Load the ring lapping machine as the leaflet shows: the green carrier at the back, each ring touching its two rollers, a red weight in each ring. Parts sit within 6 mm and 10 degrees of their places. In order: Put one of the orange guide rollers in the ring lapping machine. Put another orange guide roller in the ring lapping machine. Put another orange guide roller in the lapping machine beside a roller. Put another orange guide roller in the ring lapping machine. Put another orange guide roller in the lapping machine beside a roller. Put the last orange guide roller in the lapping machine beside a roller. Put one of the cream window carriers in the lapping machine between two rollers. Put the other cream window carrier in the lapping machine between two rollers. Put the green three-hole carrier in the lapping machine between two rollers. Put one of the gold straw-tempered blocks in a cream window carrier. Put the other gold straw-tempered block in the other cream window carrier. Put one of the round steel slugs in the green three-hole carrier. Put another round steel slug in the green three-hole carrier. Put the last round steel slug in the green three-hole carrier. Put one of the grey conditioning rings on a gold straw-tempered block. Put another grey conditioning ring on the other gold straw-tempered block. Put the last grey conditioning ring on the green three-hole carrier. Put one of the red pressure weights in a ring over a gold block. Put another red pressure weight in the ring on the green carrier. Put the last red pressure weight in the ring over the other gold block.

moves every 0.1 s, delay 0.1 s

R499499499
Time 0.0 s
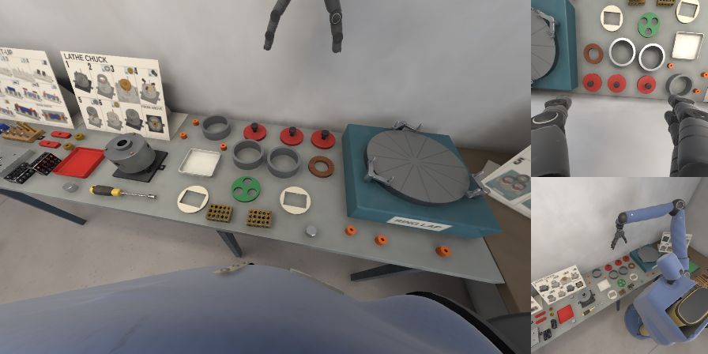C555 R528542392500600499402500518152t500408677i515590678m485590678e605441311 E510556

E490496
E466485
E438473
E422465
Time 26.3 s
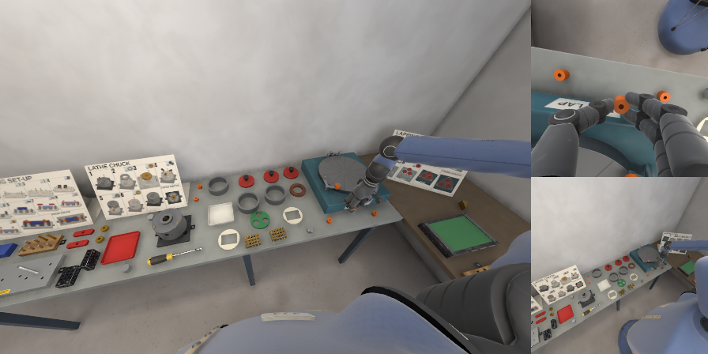C546 R617681379499600501405499469014t500481676i515518678m485517678e684550307 E488546

R527469529
R528472530
R529475531
R530478532500500498500e494492510
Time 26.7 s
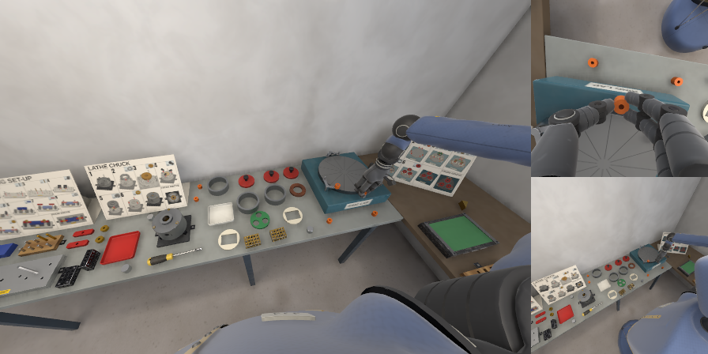C546 R629668392499600500405499469014t500481676i515518678m485517678e684548305 E488546

R532481533e494491513
R532484533e492492515
R531489532e492496516
R529494531e490499519
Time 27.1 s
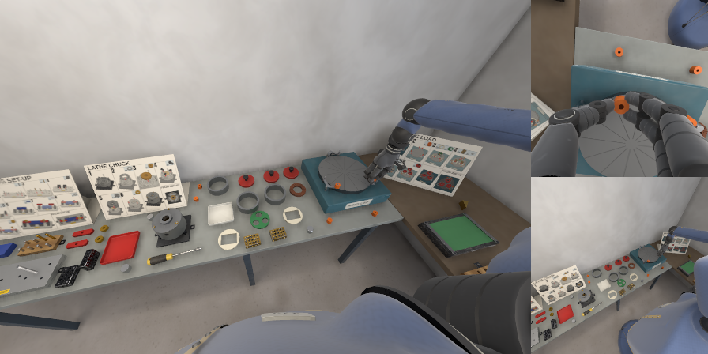C546 R644660407500600500405499469013t500481676i515518678m485517678e682544310 E488546

R523502523e492500516
R514506515
R507505506
Rt500511496i500489496m500491497
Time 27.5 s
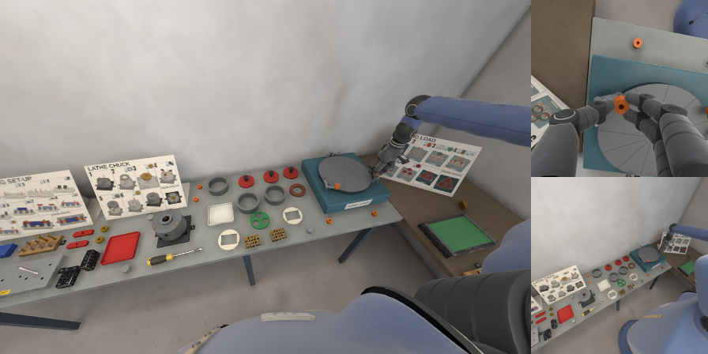C546 R653663416500600500405500469013t500481676i515518678m485517678e679544316 E488546

Rt500510496i500490496m500492497
Rt500509497i500491497m500493498
hold
hold
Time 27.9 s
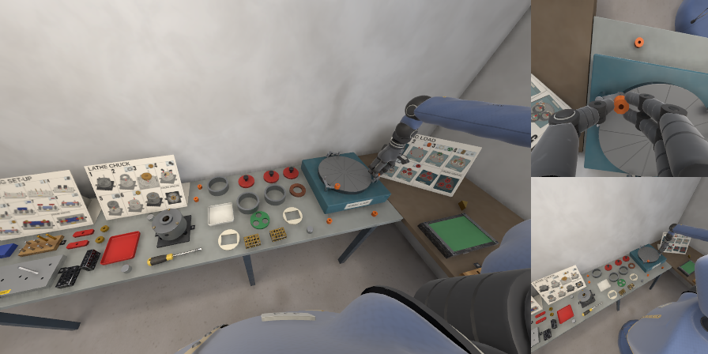C546 R653663416500600500405501469014t500481676i515518678m485517678e679544316 E488546

R499505500500500501500
R499510500
R499510499499500501500
R499508499
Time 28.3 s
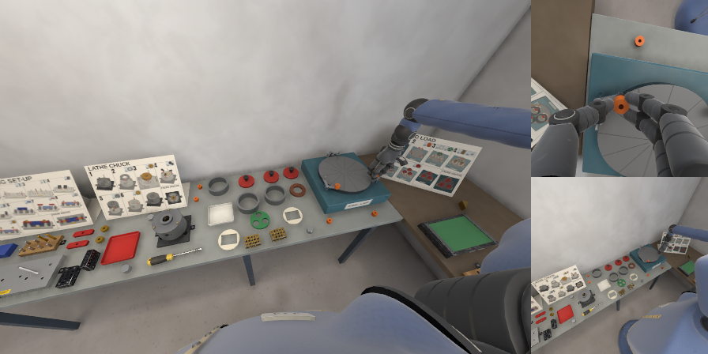C546 R653666417500600500405499469014t500481676i515518678m485517678e678545317 E488546

R499508499500500501500
R499508499
R499508499
R499507499
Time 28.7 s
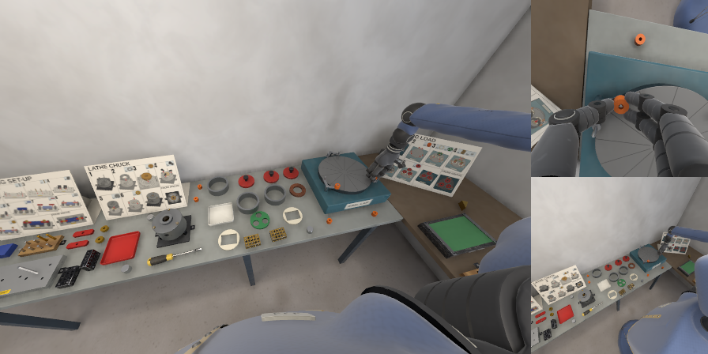C546 R653671417498600499405498469014t500481676i515518678m485517678e677546318 E488546

R499504499
Rt500511496m500493497
Rt500512495i500489496m500492497
Rt500514495i500488496m500491497
Rt500511496i500491497m500493498
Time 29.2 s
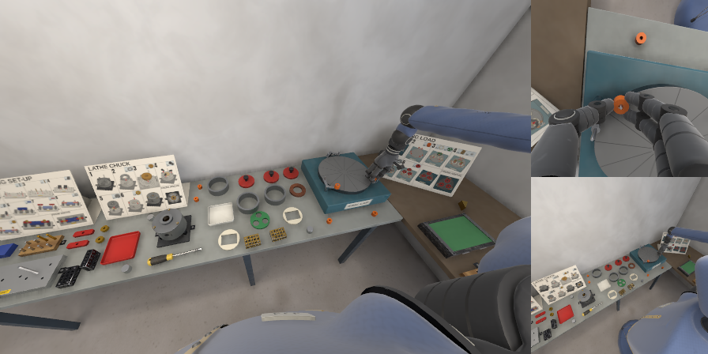C546 R653672417498600499405498469014t500480676i515518678m485517678e677547319 E488546

R499499498t500503499i500497499m500498499
Rt500499500i500501500m500501500
R499499499t500498500i500502500m500502500
Rt500497500i500503500m500503500
Rt500496500i500504500m500505500
Rt500494500i500507500m500507500
Rt500496500i500505500
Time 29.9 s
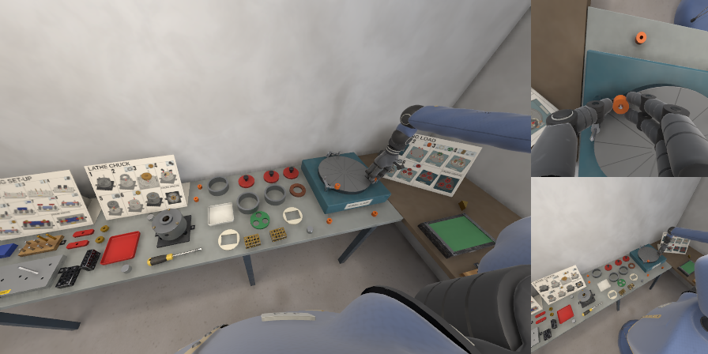C546 R653673417498600499405498469021t500477677i515521678m485520678e677547318 E488546

hold
hold
hold
R499498498
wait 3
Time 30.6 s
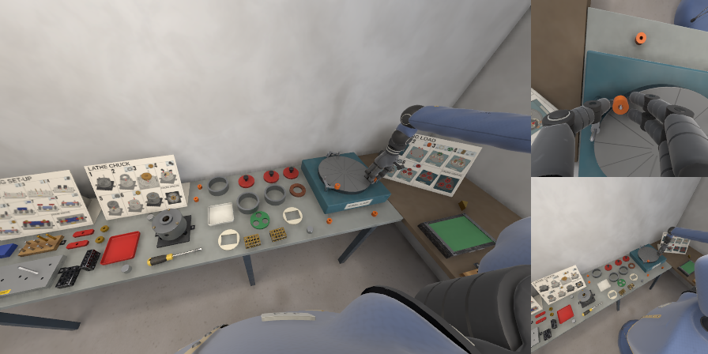C546 R653673417498600499405498469030t500473677i515526678m485525678e677547318 E488546

R500490498t500499500i500501500m500501500
R500481498
R499475496
R498476493500500499500
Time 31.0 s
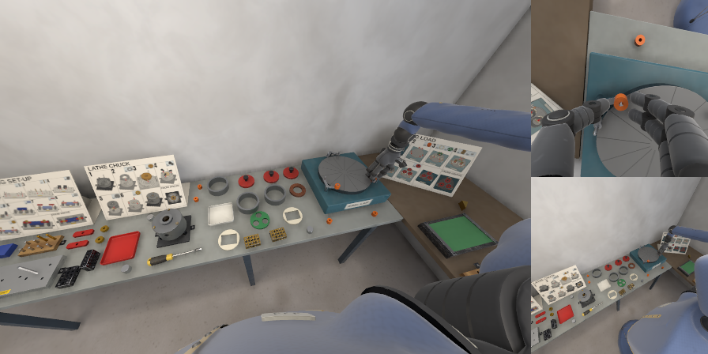C546 R653668416498600499405498469031t500472677i515527678m485526678e678546317 E488546

R498485482
R499499469
R499513460
R499523455500500500500
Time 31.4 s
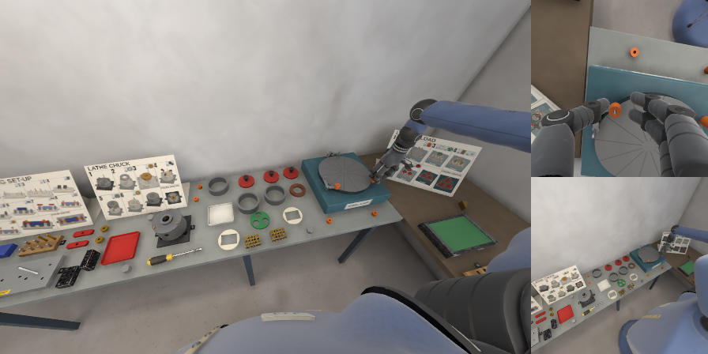C546 R653664407499600500405499469032t500472677i515527678m485526678e682546309 E488546

R499530455
R498533458500500500500
R498537464
R498538470
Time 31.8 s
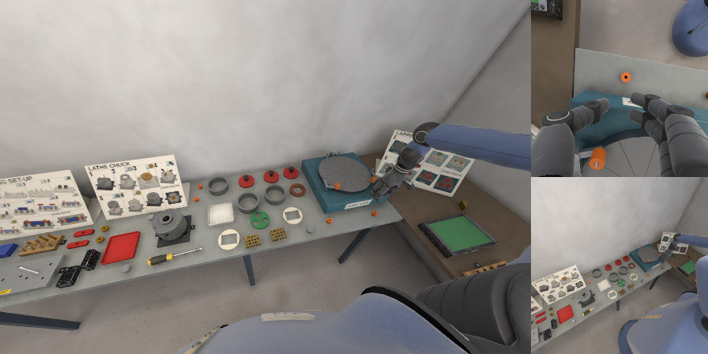C546 R652679388500600500405500469032t500472677i515527678m485526678e688550297 E488546

R498533478
R500524487
R500512493
R499502497
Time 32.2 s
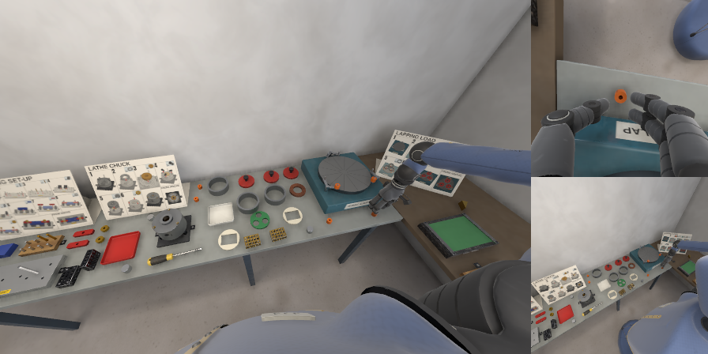C546 R652692381500600499405500469032t500472677i515527678m485526678e689552294 E488546

hold
hold
R499506500
R499514501501501500500
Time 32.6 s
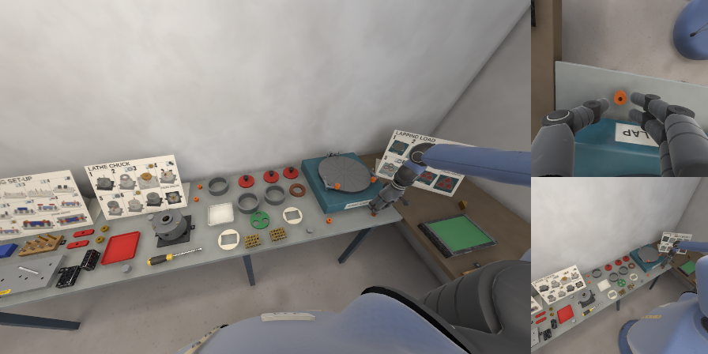C546 R652693381500600500405500469032t500472677i515527678m485526678e689552294 E488546

R499517500
R499515500
R499512499
R499507499
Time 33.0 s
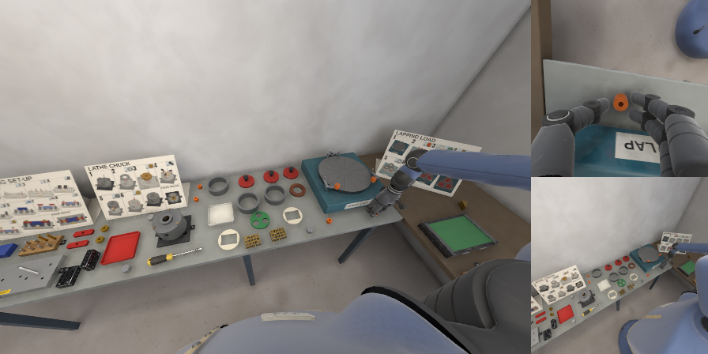C546 R652701381500600500405500470032t500472677i515527678m485526678e687554297 E488546

R500503498
hold
R499498499
hold
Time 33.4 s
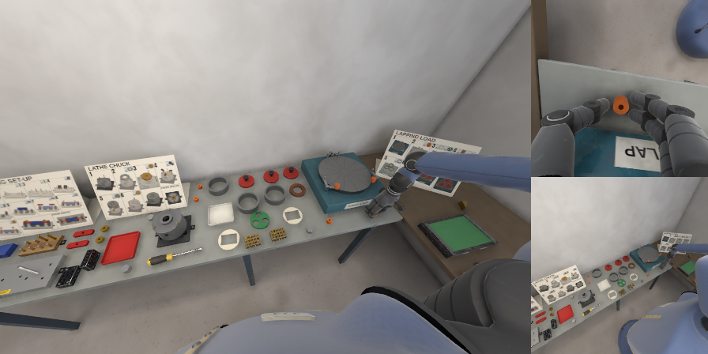C546 R652702381500600500405500470032t500472677i515527678m485526678e687554298 E488546

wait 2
Rt500505500i500494500m500496500
hold
Rt500505500m500496500
Rt500505500i500494500m500496500
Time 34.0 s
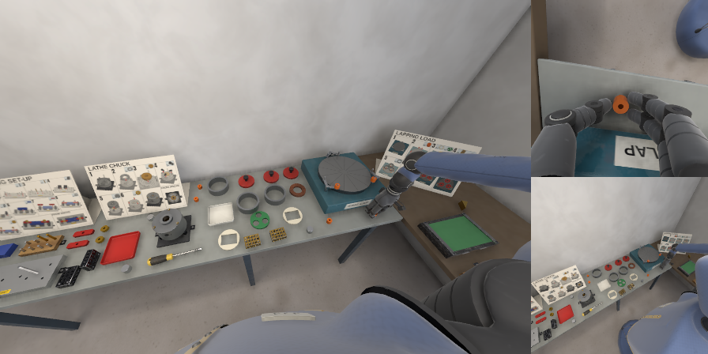C546 R652702381500600500405500470024t500476677i515522678m485523678e687554298 E488546

Rt500505500i500494500m500496500
Rt500505500i500494500m500496500
Rt500499500i500499499m500496500
Rm500496500
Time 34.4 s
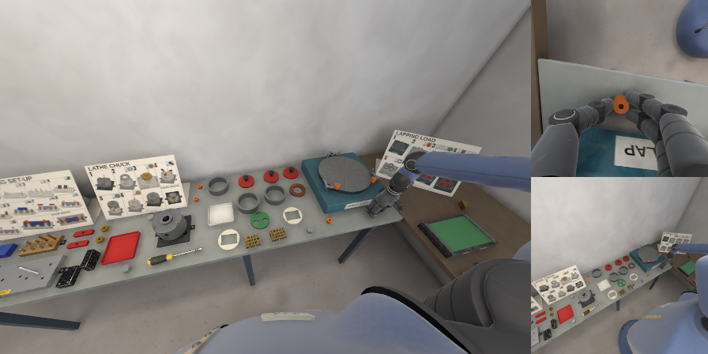C546 R652702381500600500405500470017t500480677i515519679m485519678e687554298 E488546

Rt500502499i500497499m500501500
Rt500509497i500493498m500498499
Rt500513496i500490498m500495498
Rt500510497i500492498
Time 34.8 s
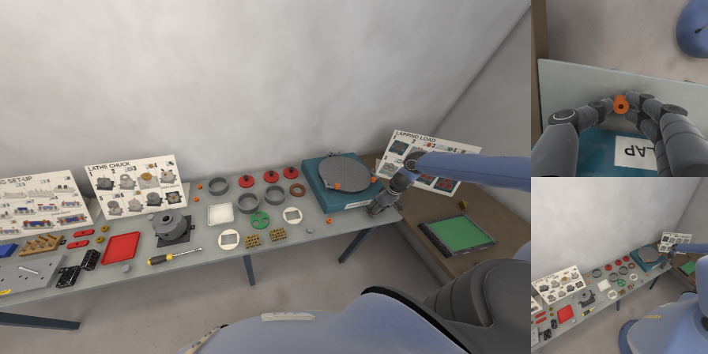C546 R652702381500600500405500470015t500480676i515518678m485518678e687554298 E488546

Rt500510497i500490497m500494498
Rt500510496i500489496m500493497
hold
Rm500494498
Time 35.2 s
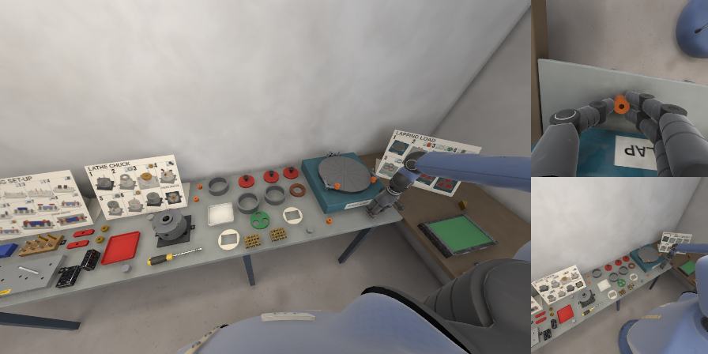C546 R652702381500600500405500470014t500481676i515518679m485517677e687554298 E488546

hold
R499494499
R499487499
R500477500500500499500
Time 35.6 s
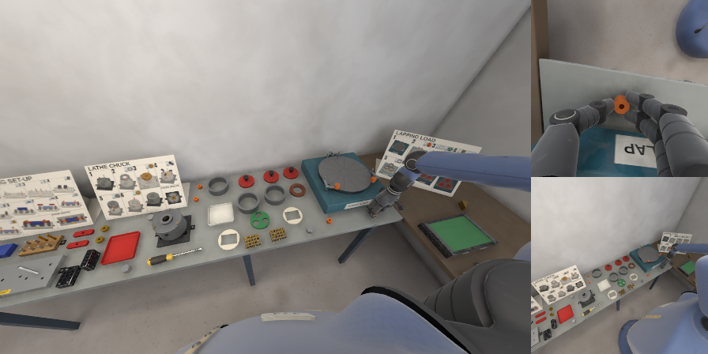C546 R652701381500600500405500470014t500481676i515518679m485517677e687554298 E488546

R500468501
R499461505m500494498
R500455511t500512495i500487495m500492497
R501454518t500513495i500486495m500491497
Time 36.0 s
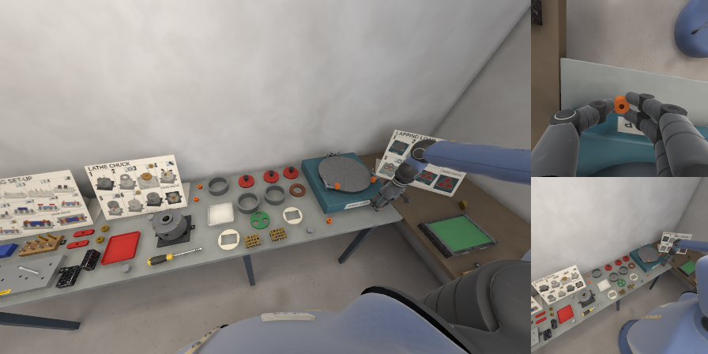C546 R652687383500600501405501470014t500481676i515518679m485517677e689552293 E488546

R502456524t500514495
R502460530
R503465535e490493527
R504470540
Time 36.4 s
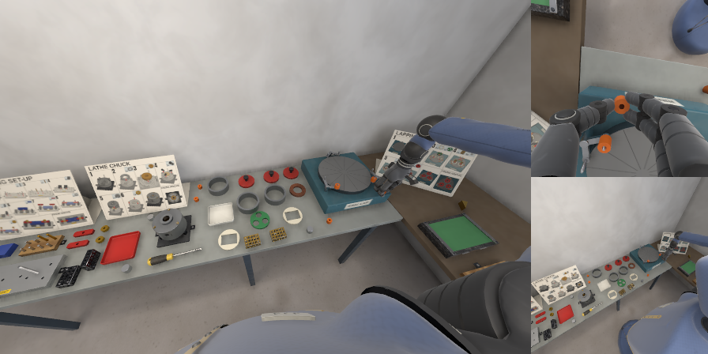C546 R654669395500600501405500470013t500482676i515518679m485517677e688550296 E488546

R504476543
R504482545500499499500t500512495m500492497
R504486547t500514495m500491497
R504492546
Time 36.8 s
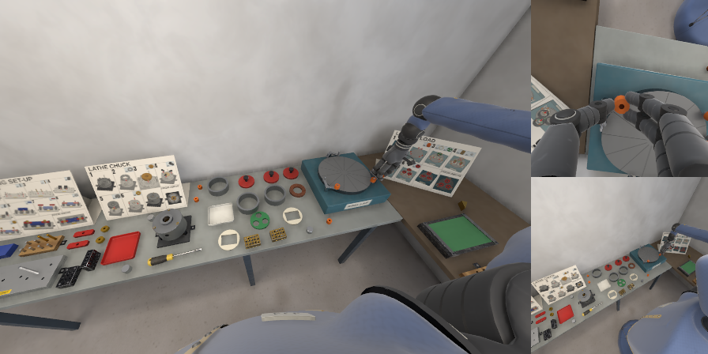C546 R656660415500600500405500469013t500482676i515518679m485517677e682548310 E488546

R504500543500500499500
R503506536e475497538
R502510525e481498529
R501507513e488502517
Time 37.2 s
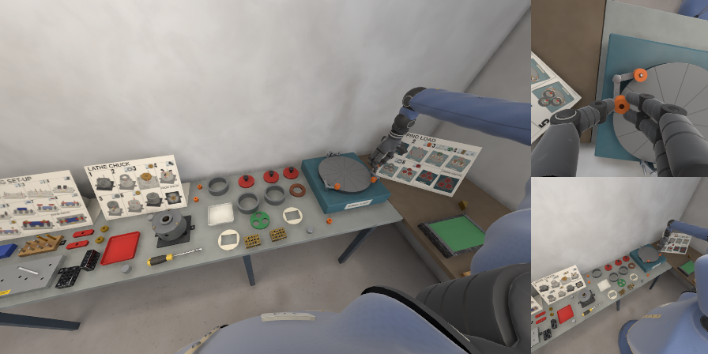C546 R659661432500600499405500469013t500482677i515518679m485517677e671546327 E488546

R500503503
R500499499t500511495i500487495m500493497
Rt500509496i500489496m500495498
hold
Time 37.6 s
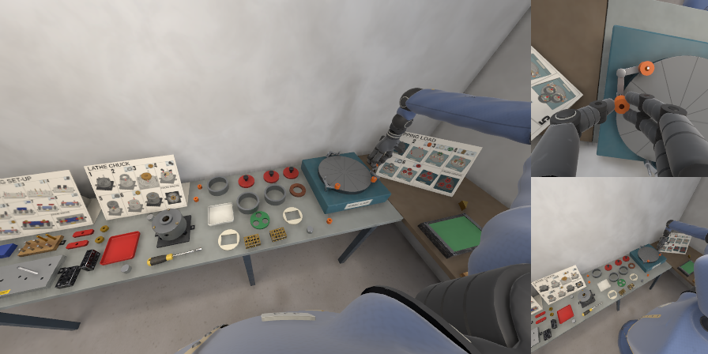C546 R659663435501600500405500469013t500482677i515518679m485517677e669546331 E488546

hold
hold
hold
R499498499
hold
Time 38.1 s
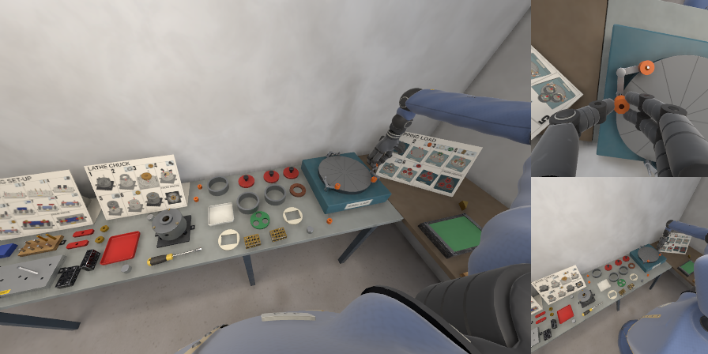C546 R659663435501600500405501469014t500481676i515518679m485517677e669546331 E488546

hold
R500504498
R500509498499500501500
R500510499498500501500
R499508499498500501500
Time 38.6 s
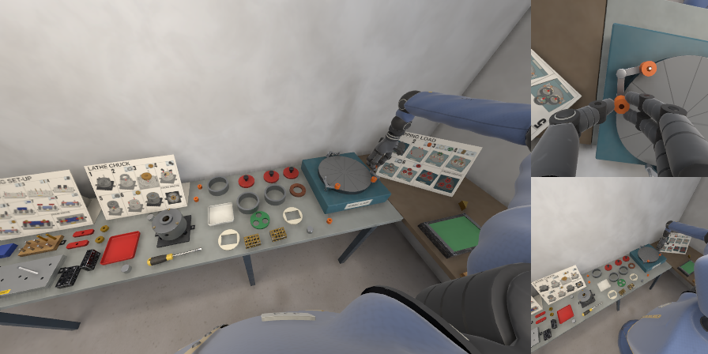C546 R659666435500600499405499469014t500481676i515518679m485517677e668548332 E488546

R499508498
R499508498
R499507498500500500500
R499506499
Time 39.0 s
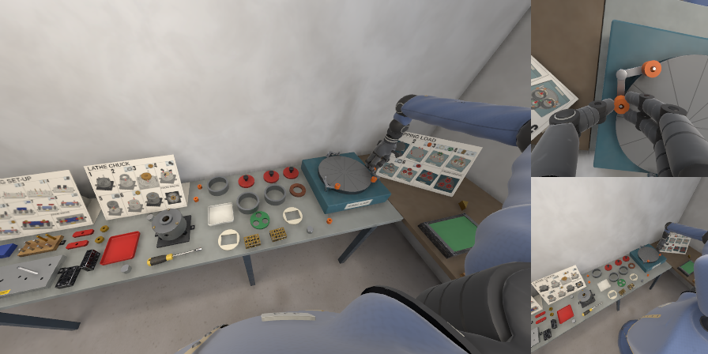C546 R659671435499600497405498469014t500481676i515518679m485517677e667549333 E488546

R499504499t500511496i500489496m500494498
R499500498500500500500t500510496m500495498
R499500498t500511496i500488496m500494498
Rt500513495i500487495m500493497
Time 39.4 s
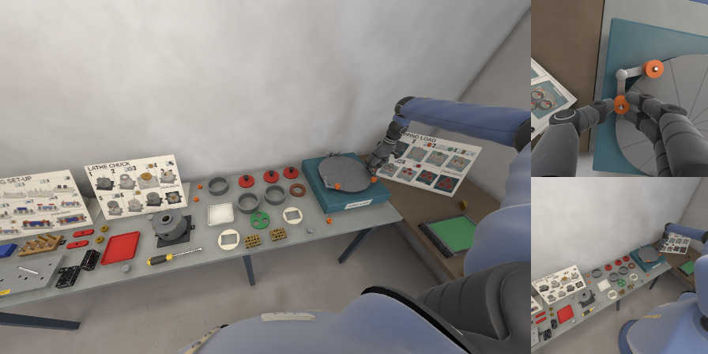C546 R659672435499600497405498469014t500481676i515518678m485517677e666550334 E488546

Rt500510496i500490496m500494498
R499499498t500503499i500497499m500498500
R499498498t500499500i500501500m500501500
Rt500498500i500502500m500502500
Rt500497500i500503500m500504500
Rt500496500i500504500m500505500
Rt500494500i500507500m500508501
Ri500505500m500505501
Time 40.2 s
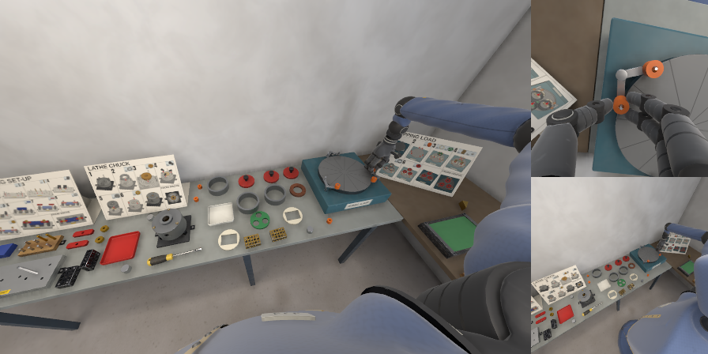C546 R659672435499600497405498469021t500477677i515521678m485520677e666550334 E488546

hold
hold
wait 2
R499497499
hold
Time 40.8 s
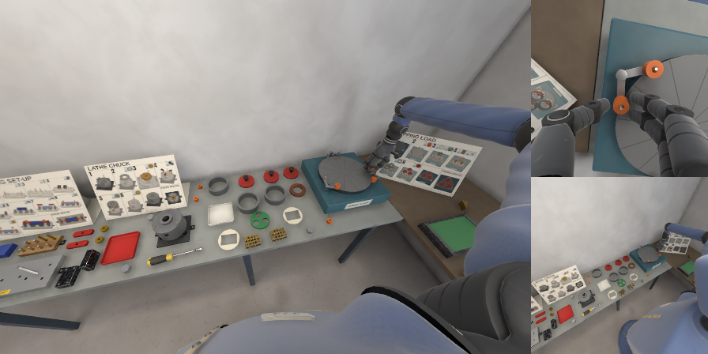C546 R659672435499600497405498469030t500473677i515526679m485525678e666550334 E488546

hold
hold
R499491498t500499500m500501500
R499484498
R498479497
